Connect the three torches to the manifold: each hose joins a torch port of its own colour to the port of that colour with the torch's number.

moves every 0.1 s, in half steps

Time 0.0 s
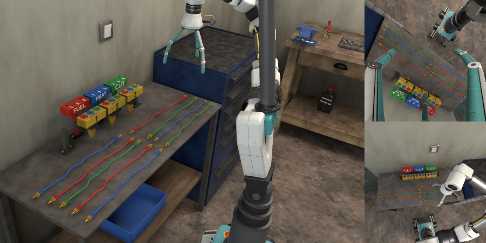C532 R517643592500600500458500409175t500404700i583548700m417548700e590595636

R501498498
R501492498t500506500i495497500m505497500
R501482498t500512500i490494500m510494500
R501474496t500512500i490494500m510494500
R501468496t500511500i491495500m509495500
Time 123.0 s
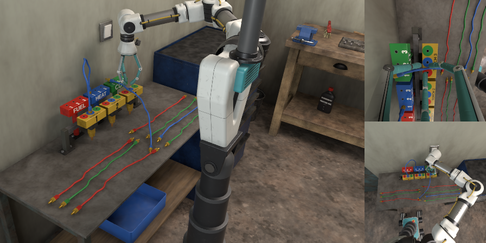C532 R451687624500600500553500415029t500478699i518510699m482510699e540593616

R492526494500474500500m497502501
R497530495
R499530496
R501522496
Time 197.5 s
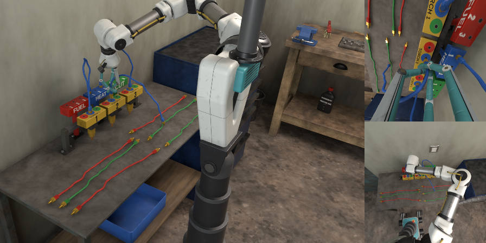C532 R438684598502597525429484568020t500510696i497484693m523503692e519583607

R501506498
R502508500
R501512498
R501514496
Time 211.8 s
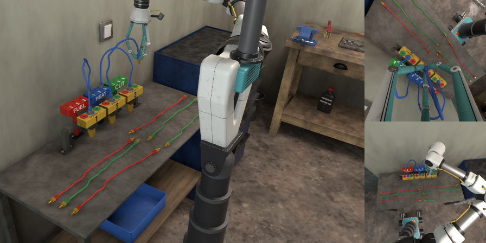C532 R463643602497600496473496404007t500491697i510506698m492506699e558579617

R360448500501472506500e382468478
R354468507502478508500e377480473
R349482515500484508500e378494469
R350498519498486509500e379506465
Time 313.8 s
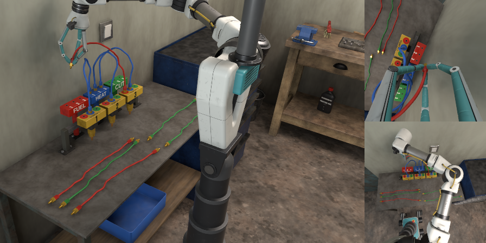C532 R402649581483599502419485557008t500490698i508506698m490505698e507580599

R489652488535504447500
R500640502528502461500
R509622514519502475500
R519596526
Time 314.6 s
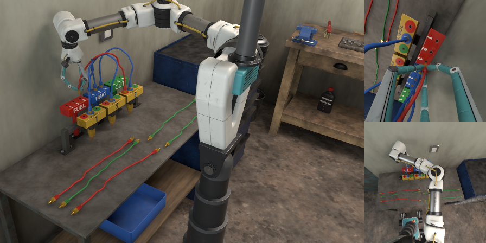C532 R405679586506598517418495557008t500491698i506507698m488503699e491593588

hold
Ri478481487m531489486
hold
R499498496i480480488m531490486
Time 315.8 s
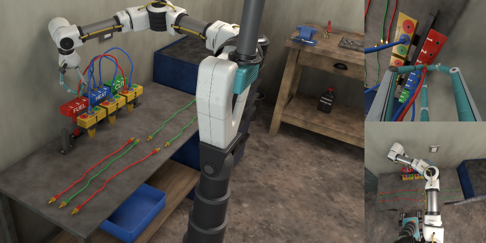C532 R405684586511597521418497557008t500491697i506507698m488504699e487595583

R501514498
R501512496
hold
hold
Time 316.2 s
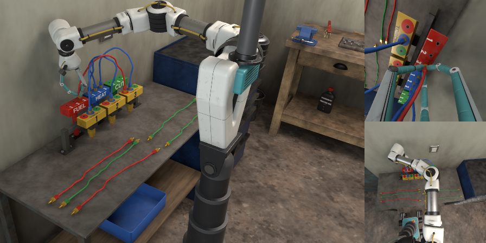C532 R405685586511597521418497557008t500491697i506507698m488504699e487596583

hold
hold
R502500501489500505500t500510497i490488495m517496494
R505496505476500512500t500500499i500500501m500500501
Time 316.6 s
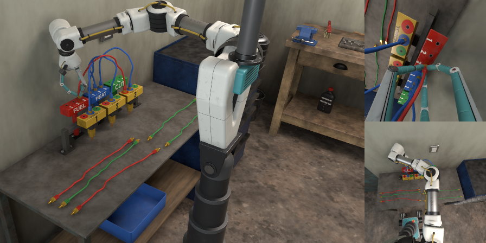C532 R405685586510598519418497557009t500490698i506507698m487504699e487596583

R509494510467500518500t500499500i501500500m499500500
R509492512463500519500t500499500i501500500m499501500
R506490509473500515500t500499500i502500499m500501499
Rt500499500
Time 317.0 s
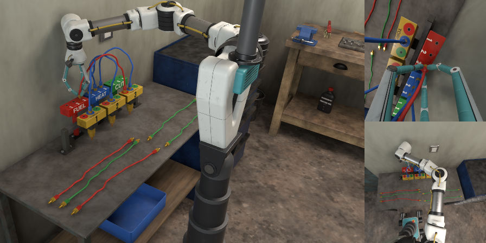C532 R405685586502600503418500557013t500488698i508508698m485505699e495598592

hold
hold
hold
hold
R504496499500516500500t500501502i500497502m501503501
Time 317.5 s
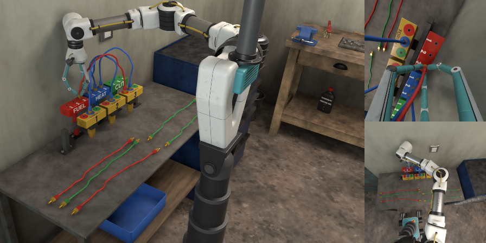C532 R405684586500600500418500557014t500487698i508508698m485506699e496598593

R506494499500530500500e500492502
R506496499500528500500t500502501
R504498499500518500500t500504499i495497498m507496498
Rt500511496i486492494m516491494
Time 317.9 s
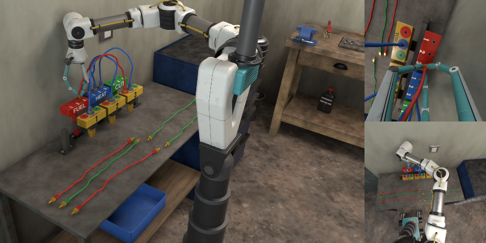C532 R406684587500600500426500567012t500489700i509506700m487508700e497597594

R501496498m514492495
Rt500511496i484491493m515491494
Rt500513494i482489491m518490492
Rt500514494i480488490m519489491
Rt500515494i479487490m521488491
Rt500517493i477486488m523487489
Rt500519492i474484486m526485487
Rt500522491i470482484m530483485
R501494494t500524490i469481483m531482484
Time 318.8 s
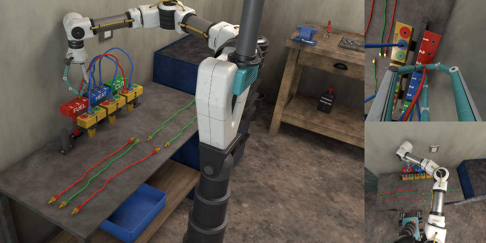C532 R405684587500600500427500568008t500491698i508505699m489506699e497597594

R498494492m532482483
Ri469481482
R498494492
hold
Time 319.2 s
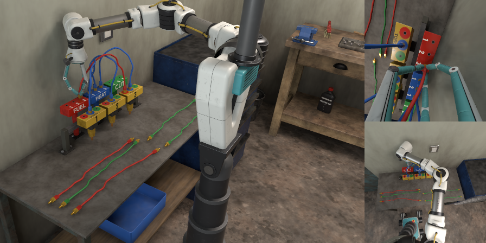C532 R405684586500600500427500568008t500491698i507505699m489506699e496597593

hold
R498496492
R498496490
hold
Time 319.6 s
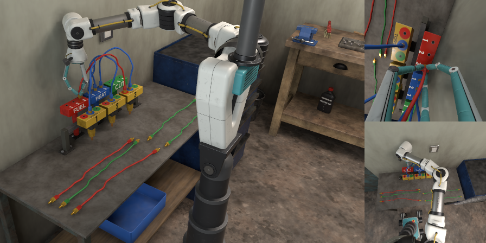C532 R405684586500600500427500568008t500491698i507505699m488506699e496597593

R498496490
hold
hold
R498502492t500528487i464477478m539480479
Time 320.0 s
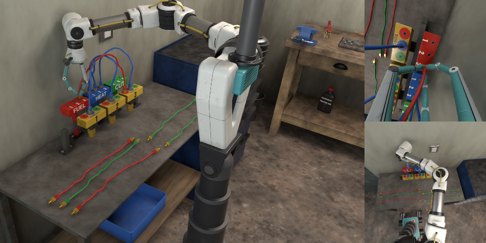C532 R405684586500600500427500568007t500491698i507505699m488506699e496597593

R498510492t500529486i463476477m540479477
R498518490
R498528490t500530486i462475476m541478476
R500534492i461475475
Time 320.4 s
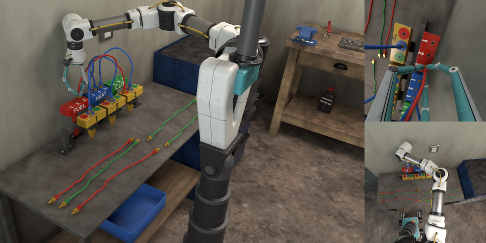C532 R405685586500600500427500568007t500492697i507505698m489507698e495597593

R500536492
R502536491t500531485i460476475m540476477
hold
R500518492
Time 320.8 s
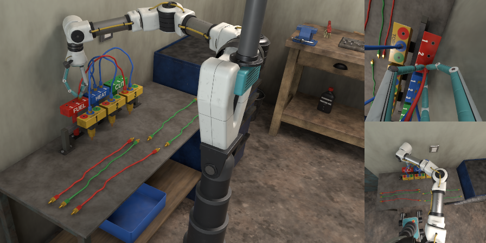C532 R405686586499600501427499568007t500492697i507505698m489506698e495599592

R501512494
R501506494
R501502494
R501500494
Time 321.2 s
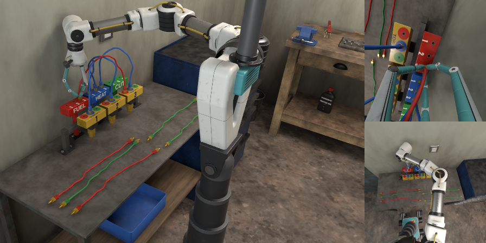C532 R405686586500600500427500568007t500492697i507505698m489506698e495599592

hold
hold
R501498494
R501494494
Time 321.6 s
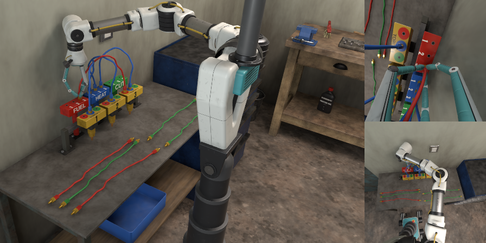C532 R405686586500600500427500568007t500492697i507505698m489506698e496599593

hold
R503494493
hold
hold
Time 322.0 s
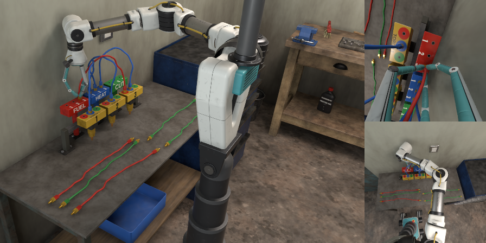C532 R405686586500600500427500568007t500492697i507505698m489506698e496598593

R501494494
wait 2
Rt500523490i469481483m532482484
R501496494t500508497i489493495m511493496
Rt500499500i501500500m499500500
R503492493t500499500i501501500m499500500
R504480493t500499500i501501500m499501500
R504464493t500498500i502501500
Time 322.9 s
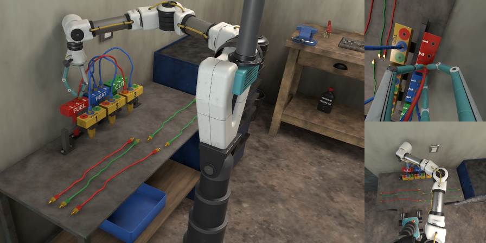C532 R405685585500600500427500568013t500490697i509506699m485508699e496598593

R503442485t500494500i506503500m497502499e500470498
R498422474t500487501i513506500m491506500e496460493
R491398463t500488501m491505500e490446484
R485380454t500492502m496502501
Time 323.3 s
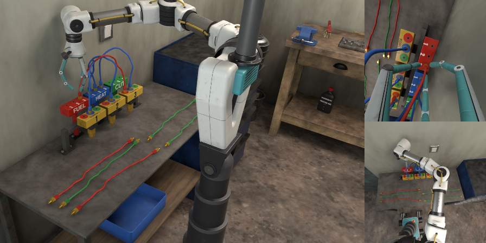C532 R405677583500600500427500568032t500479698i518511699m478513699e496592593

R482362457t500497501i503502500m501499500
R485352460
R491348463t500499500
R502354456500496500500e496432472
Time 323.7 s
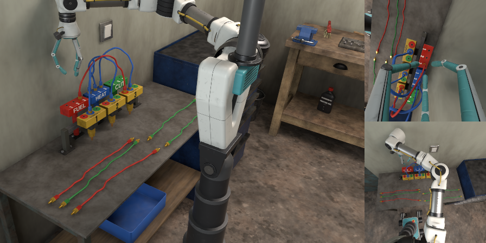C532 R402656577500600500427500568040t500474699i523513699m477514699e494582588

R526378434498490500500e512436489
R550408408498482500500
R572446387498476500500
R582476376497474503500
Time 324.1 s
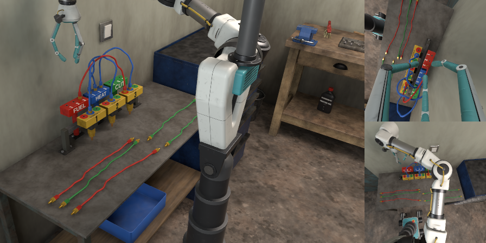C532 R407636565499600499422500562040t500474699i523514699m477514699e497573588

R581506370497472503500e531492526
R572528368497472503500e516500515
R557548366496470501500
R541566367494470501500
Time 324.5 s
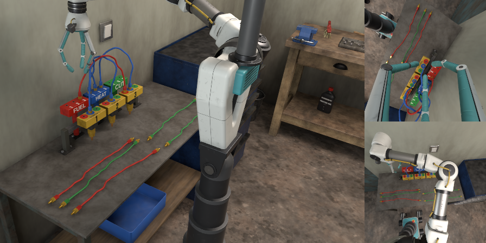C532 R419639544497600498413499549040t500474699i523514699m477513699e500572591

R525582369494472501500
R514590374495472503500
R506598377497472503500
R499602381497474503500e448550461
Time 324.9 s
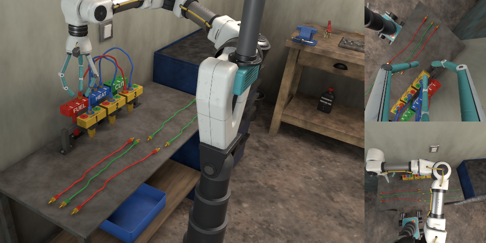C532 R422653525497600495406499535040t500474699i523514699m477514699e494578587

R494606384497474503500
R490610387497476503500
R487610390497476505500
R487612392497476505500
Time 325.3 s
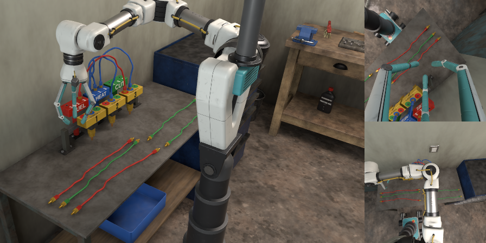C532 R421670507497600493402498522040t500474699i523514699m477514699e485587579

R485612393497476505500e451566438
R488614394497476505500
R486614396497476505500
R487618400497476505500
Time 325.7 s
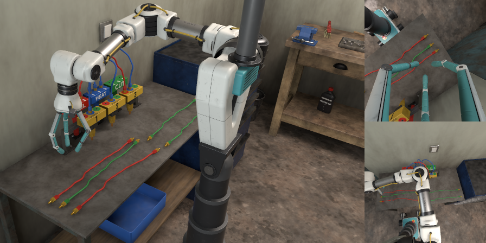C532 R418688490496600491400497509040t500474699i523514699m477513699e477598568

R487622409497478505500
R489626418497482505500e473580430
R492622440499488504500
R496616464
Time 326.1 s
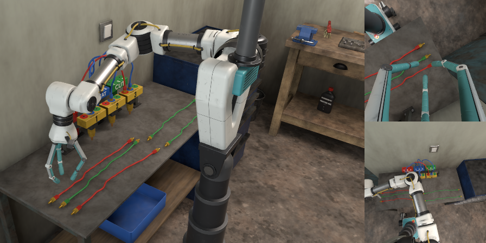C532 R416708477495599489400495499040t500474699i523514699m477514699e472610556

R500598482
R501578494
R501548496
hold
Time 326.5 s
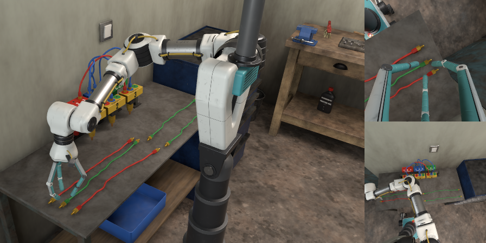C532 R416722475495599489400494498040t500474699i523514699m477513699e472619552

R501508498
hold
hold
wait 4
R500498500
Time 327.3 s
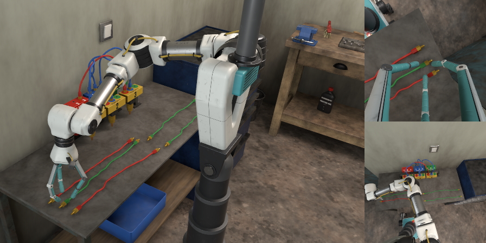C532 R416723475494599489400494498040t500474699i523514699m477513699e472620552

hold
hold
R503512497
R505526497500502500500
R507534496
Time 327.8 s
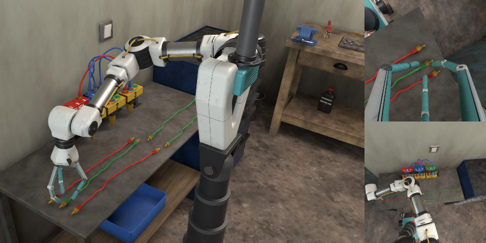C532 R416725475494599489400494498040t500474699i523514699m477513699e472621552

R503530497e500512492
R501524498500502502500e501510494
R501518498
R501512496
